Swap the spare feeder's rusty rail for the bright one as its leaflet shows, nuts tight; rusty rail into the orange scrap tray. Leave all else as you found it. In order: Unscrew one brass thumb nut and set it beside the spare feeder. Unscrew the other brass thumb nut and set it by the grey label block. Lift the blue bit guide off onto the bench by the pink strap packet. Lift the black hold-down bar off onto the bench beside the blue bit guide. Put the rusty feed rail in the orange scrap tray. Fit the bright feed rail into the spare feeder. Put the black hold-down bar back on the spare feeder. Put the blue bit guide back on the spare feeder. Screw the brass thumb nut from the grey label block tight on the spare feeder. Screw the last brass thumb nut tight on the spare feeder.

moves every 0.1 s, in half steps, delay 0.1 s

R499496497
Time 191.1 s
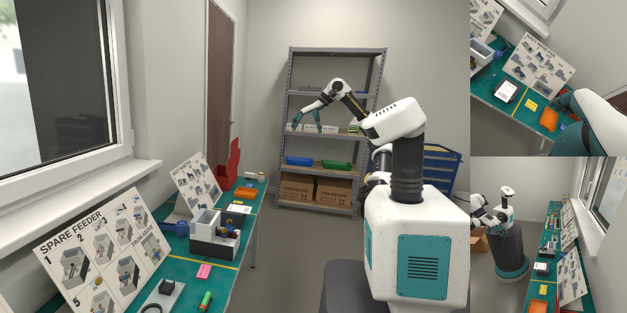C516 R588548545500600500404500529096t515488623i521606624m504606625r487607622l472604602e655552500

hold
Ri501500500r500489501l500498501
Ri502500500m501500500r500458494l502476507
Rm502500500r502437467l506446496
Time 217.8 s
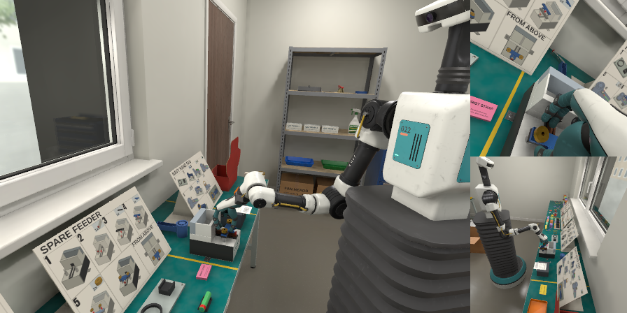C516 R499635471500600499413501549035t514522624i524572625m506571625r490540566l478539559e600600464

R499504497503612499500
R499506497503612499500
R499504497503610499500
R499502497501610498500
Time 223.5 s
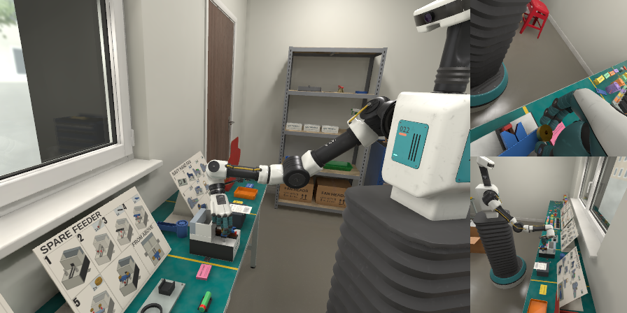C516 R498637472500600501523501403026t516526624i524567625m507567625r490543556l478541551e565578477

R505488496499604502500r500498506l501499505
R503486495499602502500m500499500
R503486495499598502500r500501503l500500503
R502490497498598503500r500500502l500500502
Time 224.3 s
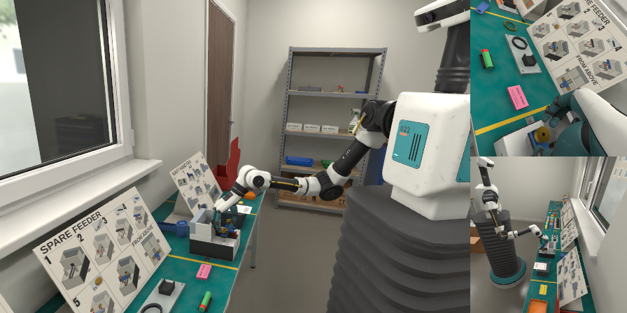C516 R499634471501600499406500466035t515522624i524572625m507571625r490540565l478540559e600594484

R499498497503608499500
R498500499503612499500m499502501l501499500
R499502497503612499500
R498504496503610499500
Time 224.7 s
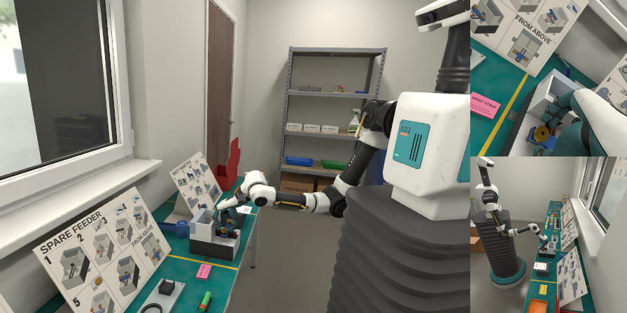C516 R499634471500600499410500543034t515522624i524572625m506571625r490540566l478539559e600600463

R498506496503610499500
R499506497501612498500
R500504496501612498500
R499502497503612499500
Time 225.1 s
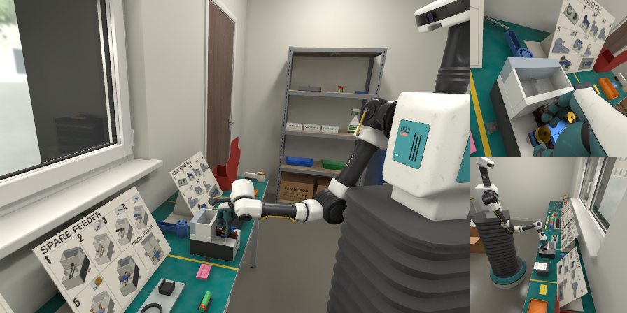C516 R498636471500600499458500591035t515522624i524572625m506572626r490540566l479539559e587596449

R499498497501610498500
R501494498501610498500
R502494501501610498500
R503494499501600498500
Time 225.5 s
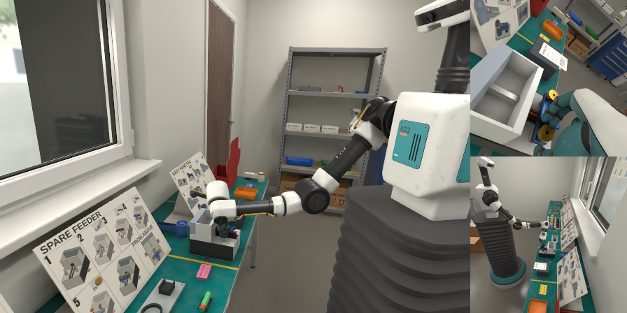C516 R498637471499600500547501588035t515522624i524572625m506572626r490540566l479539559e567584445

R504492500498562499500
R504492498498522499500
hold
hold
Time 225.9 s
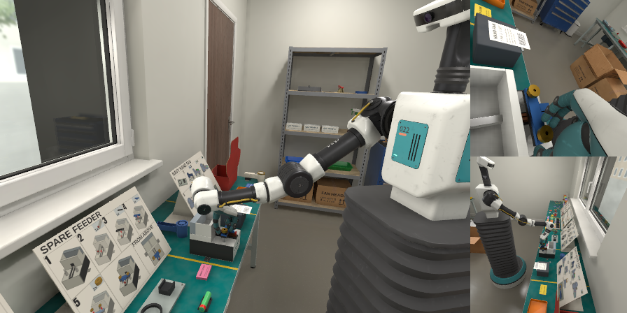C516 R498637471500600500582500557035t515522624i524572625m506572626r490540566l479539559e555573446

Rt500506501i500492500m500492500
Rt500511501i500488500m500487500
Rt499511500i499489500
Rt499505499i499499499m500499499
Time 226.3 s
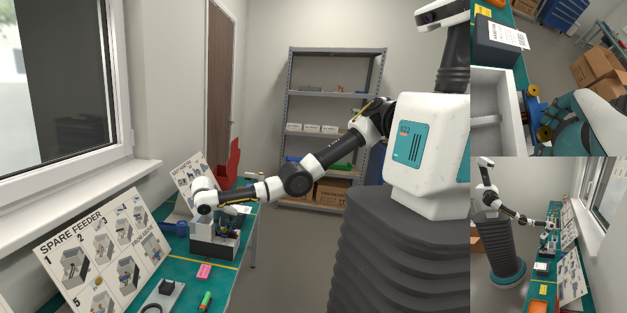C516 R498637471500600500582500557023t516527625i524565626m506565626r490540566l479539559e555572446

Rt500506498i499495499m500495498
Rt502516495i499490497m500491496r500500498l500501498
Rt503524491i498486495m500486494r500500497l500500497
Rt502525491i497486495m500486494l501500497
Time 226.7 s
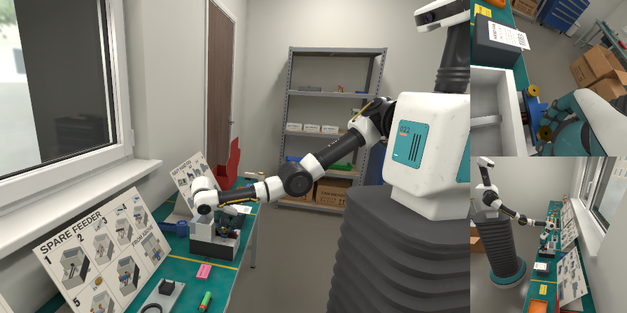C516 R498637471500600500582500557017t516530624i525563626m506563626r490540564l479539558e555572446

R503496499500494500500t501521493i497488496m500488495r500500497l501500498
R503496499500470500500t501517495i498490497m499490496r500500497l501501498
R501496498502442501500t501517494l500500498
R502496497501418503500r499500497l500500498
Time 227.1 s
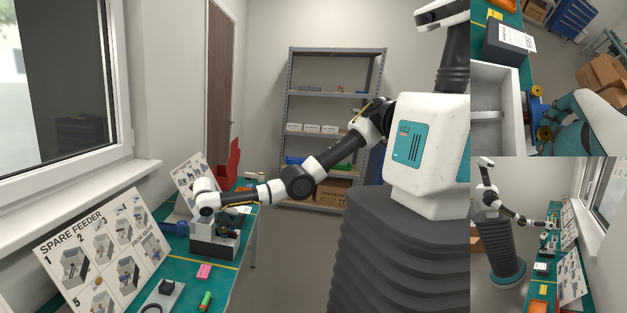C516 R498637471500600500572500569017t515531624i524562626m506562626r491540561l480540555e557575446

R502496497499400502500t502520493i498489496m500489495l500500498
R504496498500392500500t502522492i498487496m500488495r500501497l500501498
R504496498502392501500t502524491i497486495m500487494r500501498
R504496498502392501500l500501499
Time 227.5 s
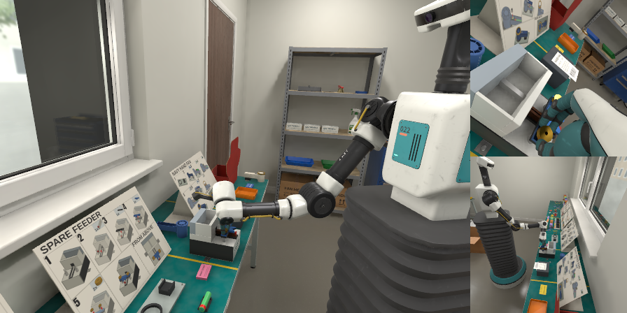C516 R498637471500600499518501598016t516531624i524562626m505562626r490540558l479540553e574590445

R504496498502392501500i497487495r500501499l500501499
R503496499500392500500
R503498499500392500500
R503496499500392500500r499502499
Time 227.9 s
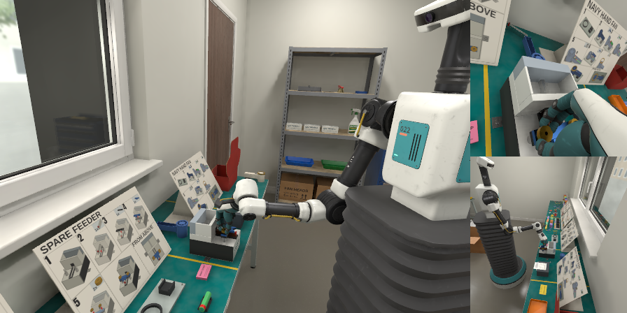C516 R498637471500600500434500575016t516531624i524562625m505562625r490541557l478541551e593599452

R503496499500392500500
R503496499499394502500
R503496499497396501500
R502496501498398499500
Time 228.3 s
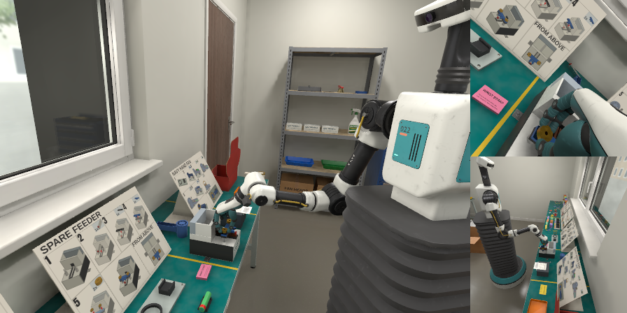C516 R498637471500600501400500506016t516531624i524562625m505562625r490543556l478541551e602599470

R500498500498396499500
R500496500499398497500
R502496501498400496500t500524491
R500496500497402498500
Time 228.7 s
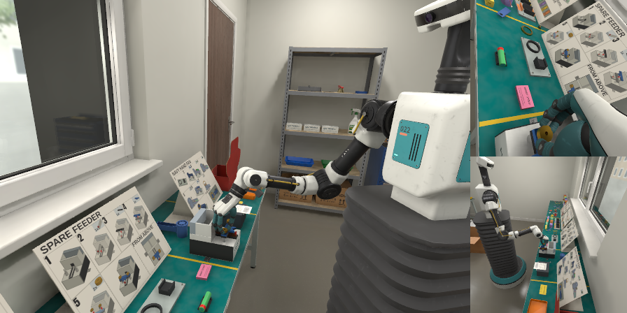C516 R498637471500600502423501436016t516531624i524562625m505562625r490543556l478541551e597592487

R500496500497398498500
R500496500499396497500
R500496500499392497500
R500496500499398497500
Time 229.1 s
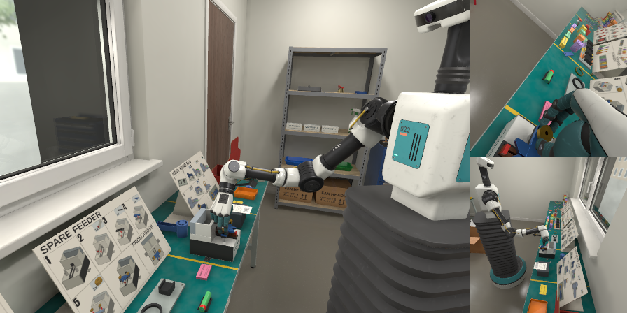C516 R498637471499600501487501401016t516531624i524562625m505562625r490543556l478541551e579584486

R500496500499408497500
R501496498499420497500t499523491i498486495
R501494498499448497500
hold
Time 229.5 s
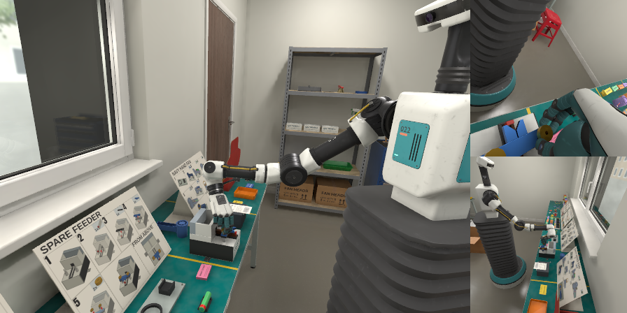C516 R498637471499600500548500413016t516531624i525562625m505562625r490543556l478541551e559573473

hold
R504496498
hold
hold
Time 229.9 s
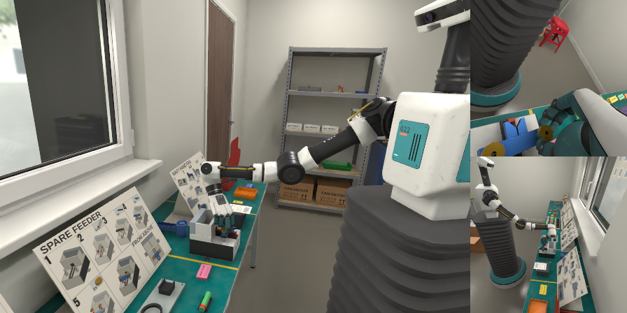C516 R498637471499600500552500414016t516532624i525562625m505562625r490543556l478541551e556571470

R502496497500502500500t499518494i497490497m500490496
R502496497500508500500t500506498i499497499m500497499
R504496498500522500500t500499500i500501500m500501500
R503496499500542500500t500497500i501503500m500503500
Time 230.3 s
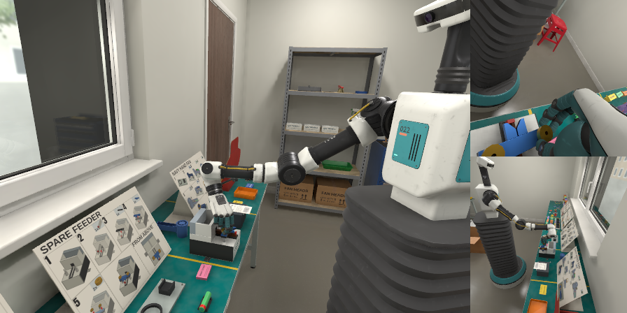C516 R498637471500600500548500412018t515530624i525563625m505563625r490543556l478541551e557572471

R503496499500568500500t500496500i500505500m500505500
R504496500500588500500t500492500i499508500m500509500r500498504l500500503
R505492499500600500500t500494500m501506500r500499503l500499503
R507488497499604502500i499503500r500498506l501498506
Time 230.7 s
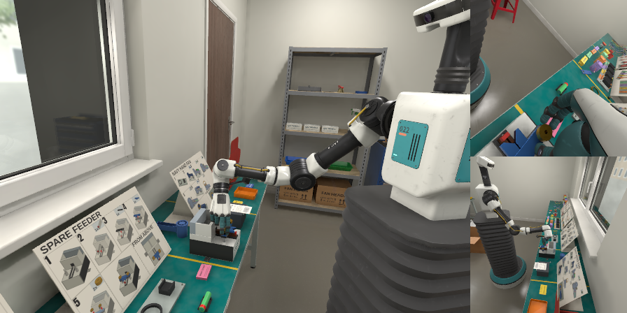C516 R498637472500600501506501400028t515525624i525568625m505568625r490542557l478541552e570581481

R505488496499602502500r500500504
R502488497499598502500r500500504l500500503
R502490497499598502500r500500502l500500502
R502494497499598502500r500500502
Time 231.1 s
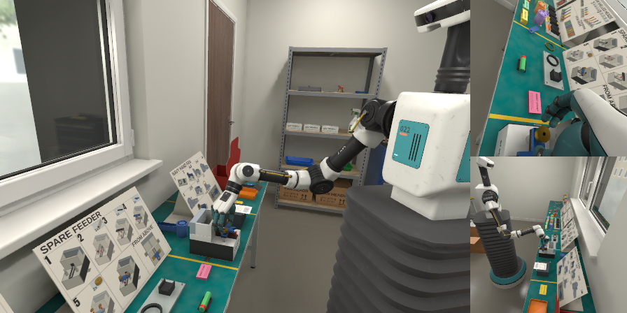C516 R498634471501600501430501428035t515522624i524572625m506571625r490541563l478540558e591588490

R501496498499600502500
R499498497502602501500r500500501l501500501
R499498497502606501500r500499501
R501500498502608501500
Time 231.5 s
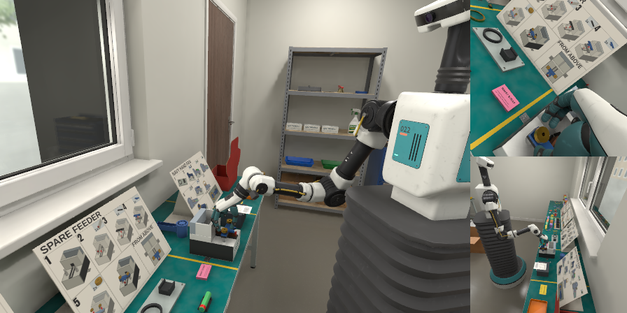C516 R499634471500600499400500494034t515522624i524572625m506570625r490541565l479539559e601596480

R498500499503610499500
R499502497503610499500
R499504497503610499500
R499508497501612498500
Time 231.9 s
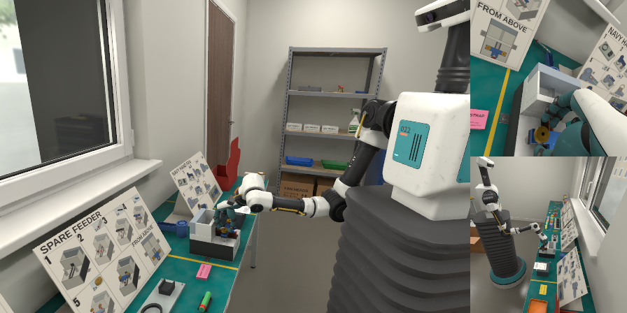C516 R499634471499600499420500559035t515522624i524572625m506571625r490540566l479539560e598600458

R499506497501610498500
R499504497502610497500
R501502498502610497500
R501498498501610498500
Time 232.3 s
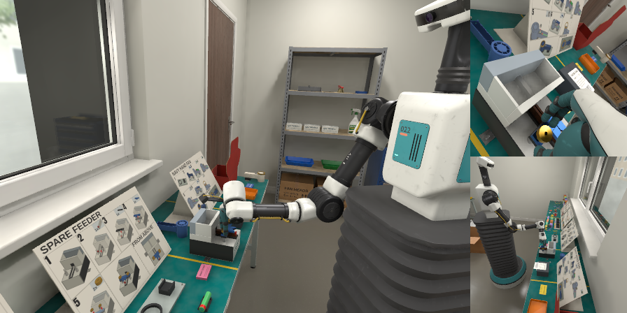C516 R498636471499600499498501600035t515522624i524572625m506571625r490540566l479539560e582594447

R501496498501610498500
R501494498501610498500
R503492499499602497500
R504492500499560497500
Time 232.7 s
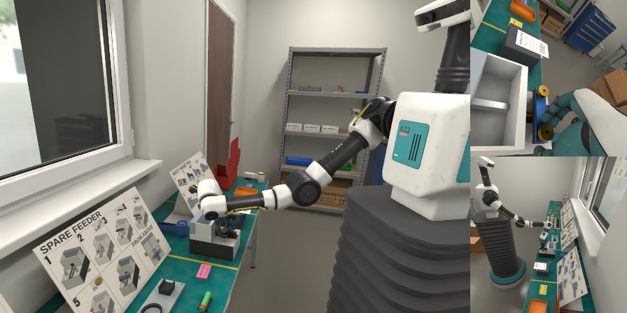C516 R498637471499600500571500571035t515522624i524572625m506571625r490540566l479539560e562580445

hold
hold
R505494499500500500500
R503496499
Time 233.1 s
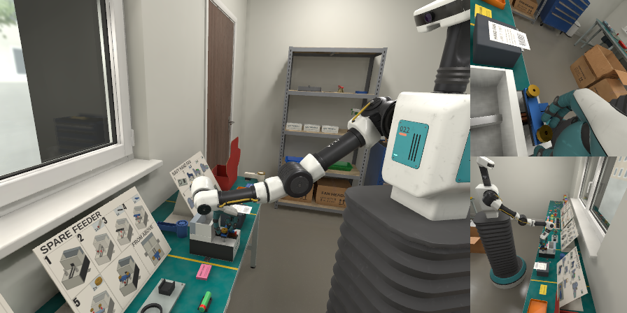C516 R498636471500600500582500557035t515522624i524572625m506571625r490540566l479539560e555573446

hold
hold
Rt500506500i500493500m500493500
Rt500511500i500488500m500488500
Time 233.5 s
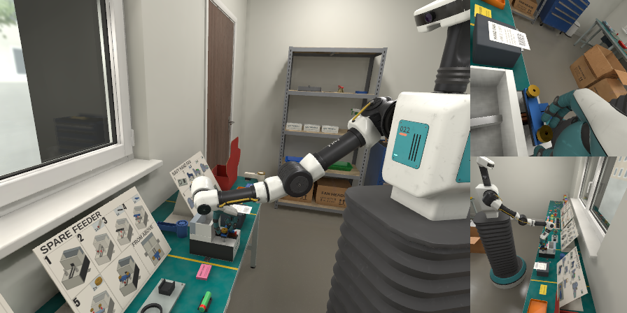C516 R498637471500600500582500557034t515522624i524571625m506571625r490540566l479539560e555572446

Rt500511500i500488500m500489500
Rt500506501i499494500m500499500
Rt500504499i499497499m500496498
Rt501514495i498493497m500491496r500500498l500500498
Rt502517493i498491496m500490495r500500497
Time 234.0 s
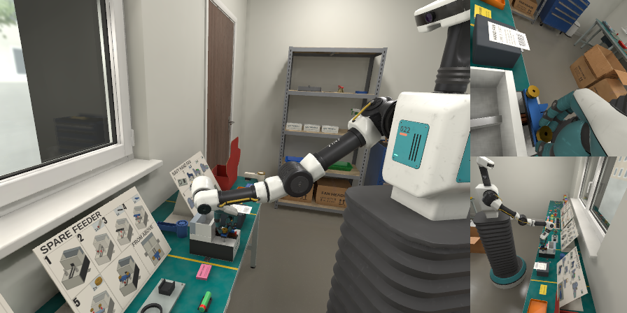C516 R498636471500600500582500557019t515529625i524563626m506564626r490540566l479539560e555572446

Rr500500497l501500497
R502496497500494500500t502518495i498489497m499488496r500500497
R502496497500470500500r500500497l501501498
R502496497499442502500t501519494m499488496r500500497l500500498
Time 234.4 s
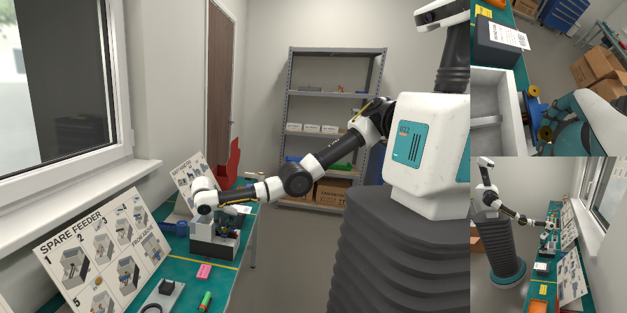C516 R498637471500600500582500558017t516530624i524562625m507563625r490540563l479539557e555573446

R502496497499416502500t501521493i498487496m500487495r500500497l500500498
R502496497502400501500t501524491i498486495m500487494r500501497l500500498
R502496497502392501500t501525491i498485495m500486494l500501498
R502498497500390500500r500501498l500501498
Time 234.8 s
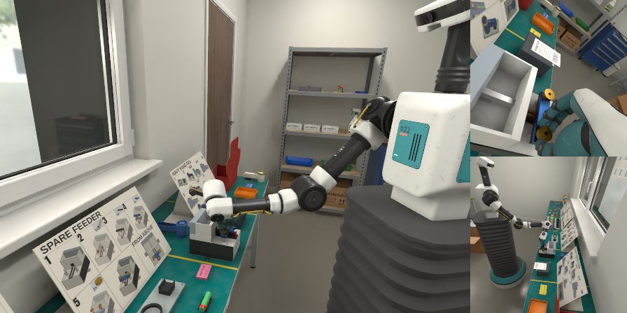C516 R498636471500600500538500593016t516531624i524562626m506562626r490540559l479540554e569586445

R504498498500392500500r500501498
R504496498502392501500
R502496497501390503500r500501499l500501499
R502498497499390502500
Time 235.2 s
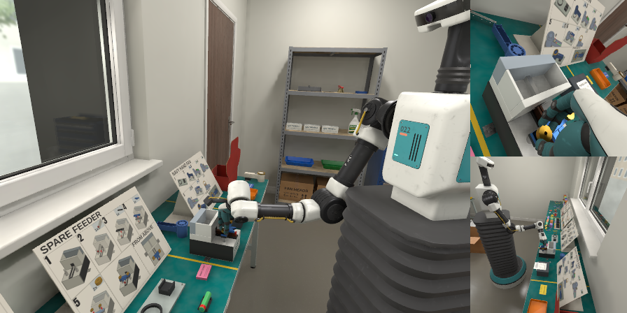C516 R498636471501600500460500592016t516531624i526561626m507562626r490542556l478541552e588597449

R503498499500390500500
R503496499500392500500
R503496499499394502500
R503498499497396501500
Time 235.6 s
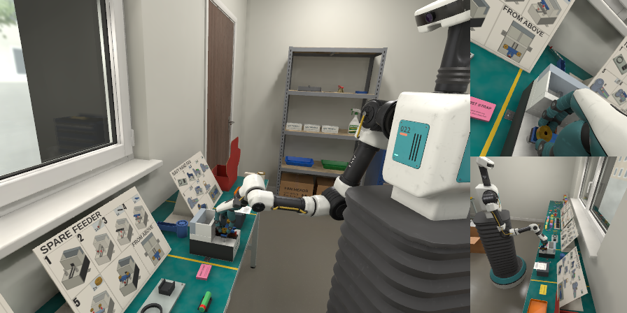C516 R498636471501600501406500535016t516531624i526561626m507562626r490542556l478542551e600600464

R503498499498396499500
R503498499498396499500
R503498499498398499500
R503498499498400499500
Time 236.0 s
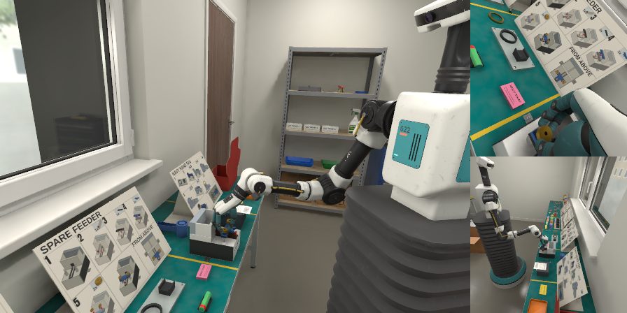C516 R498636471500600501408500460016t516531624i525561626m507562626r490542556l478542551e599594484

R503498499498400499500
R503496499499398497500
R503498499499396497500
R502498501499392497500
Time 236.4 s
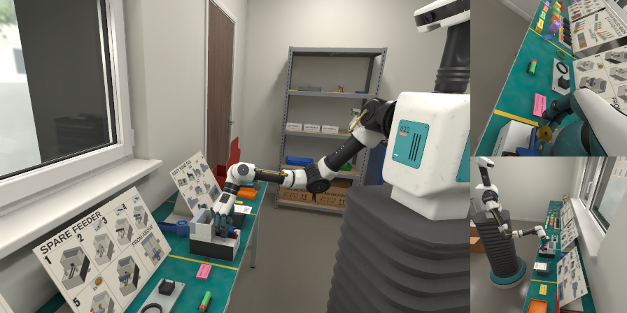C516 R498636471499600501459501409016t516531624i525561626m507562626r490542556l478542551e585586488

R502498501500398500500
R502498501500408500500
R503496499501420498500
R503496499501448498500
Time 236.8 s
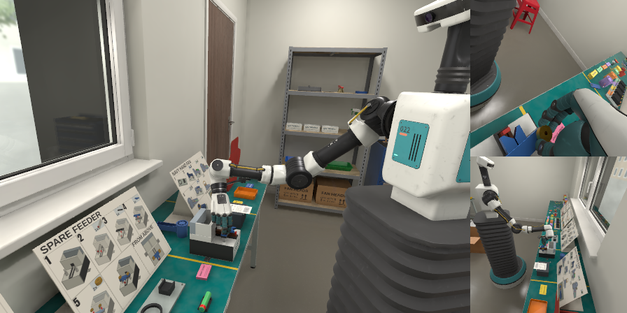C516 R498636471499600499531500405016t516531624i526561626m507562626r490542556l478542551e563577476

hold
Rt500525490i496487495m499487494r499501500
hold
Rt500519494i497490497m499490496r500501500
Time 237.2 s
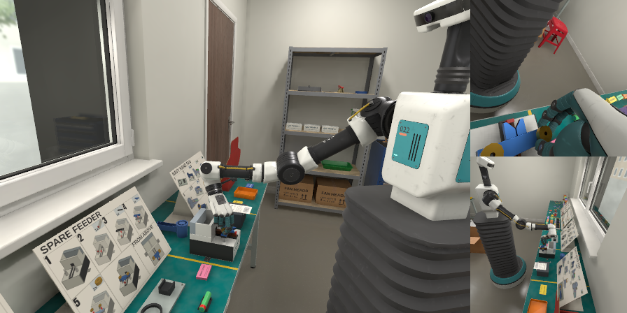C516 R498636471500600499552499414016t516531624i525561626m506562626r490542556l478542551e556571471

R501496498502502501500t500507499i500496499m500496499r501500500
R501496498502506501500t501499500i501501500m501501500
R503496499500522500500t500497500i501503500m501503500r500499500
R503498499500542500500t500495500i500504500m500505500
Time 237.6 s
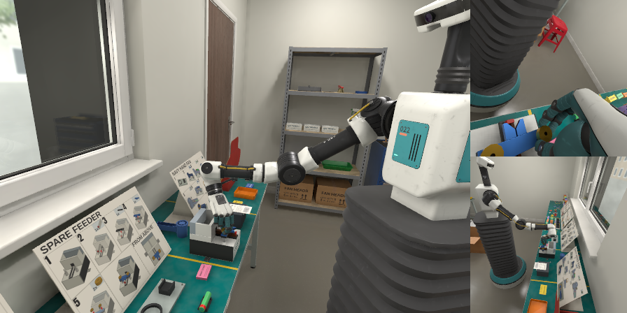C516 R498636471500600500551500414018t516530625i525562626m506562626r490543556l478542551e557572471

R504498500502568501500t499491500i500510499m500510499r500498503l500498504
R504496500500588500500t499494500i499509499m500507499r500498506l500499503
R505492499499598502500t499498499i499505499m500503499l501498506
R504488498499602502500t499501500i499500500l501499504
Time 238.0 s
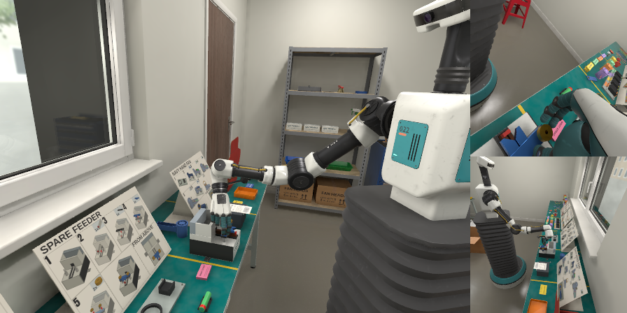C516 R498637472500600501506501400035t516522625i525572625m507572625r491540559l478540554e570581481

R503488495499602502500r500500502l501499504
R503488495499598502500i499499500r500500502
R502490497499598502500r500500502
R500492496501600503500r500500502l500500501
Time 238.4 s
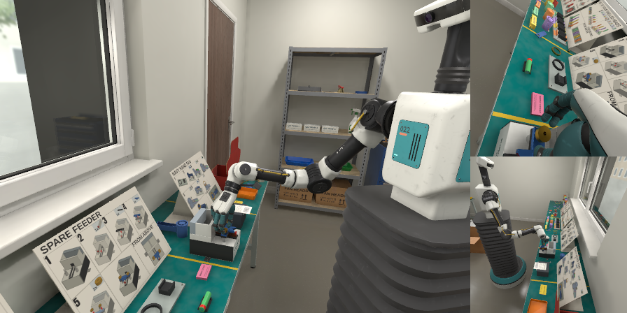C516 R499635471501600501444501417035t515522625i524572625m507572625r490540563l479539558e591588490

R500496496501600503500
R500498496501602503500r500500502
R499498497502604501500
R499498497503604499500
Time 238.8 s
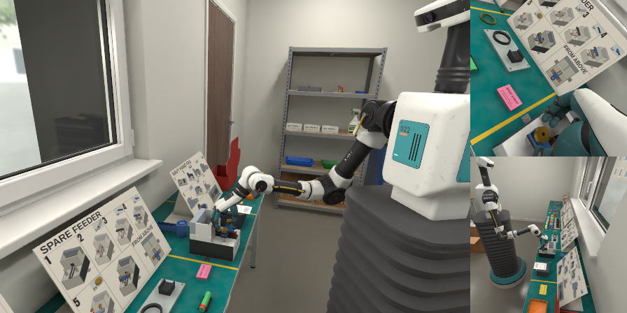C516 R499634471500600499401500485034t515522625i524571625m507571625r491540566l479539560e601596480

R498498499503604499500
R498500499503604499500
R499502497503604499500
R500506496503604499500
